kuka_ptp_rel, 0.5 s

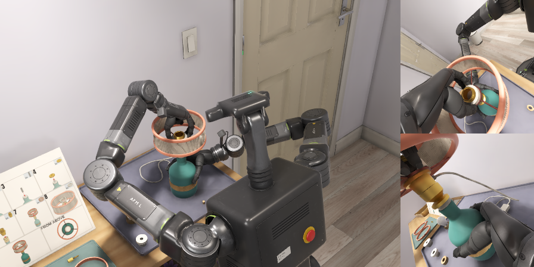R joints 89 57 -94 115 135 -7 16, 488 -37 835, -23 91 -34, 97 25 1, 96, tips 16 -9 123, 21 105 124, 4 98 126, -12 100 122, -28 105 102. L joints 114 16 -70 78 118 -85 -35, 487 -42 1005, 0 0 -100, 24 97 0, 45, tips 15 -14 125, 23 -74 126, 6 -73 125, -10 -41 57, -22 -41 52. Torso joints 140. Base. Camera -535 694 1910, 63 -51 -58, -65 -76 -3

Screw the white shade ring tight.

R: PTP_REL {A1 0.14, A2 -0.11, A3 -0.16, A4 -0.05, A5 -0.03, A6 0.07, A7 0.09}
R: GRIP(81.1)
L: PTP_REL {A1 -0.15, A2 -0.14, A3 0.21, A4 -0.36, A5 0.05, A6 -0.44, A7 -1.08}
L: GRIP(52.6)
L: SET_thumb({thumb_x -0.6, thumb_y 13.4, thumb_z 1.0})
L: SET_index({index_x 0.8, index_y -11.0, index_z 1.2})
L: SET_middle({middle_x -0.1, middle_y -8.9, middle_z 1.1})
L: SET_ring({ring_x 0.1, ring_y 0.1, ring_z 1.3})
L: SET_little({little_x -0.3, little_y 0.0, little_z 1.0})
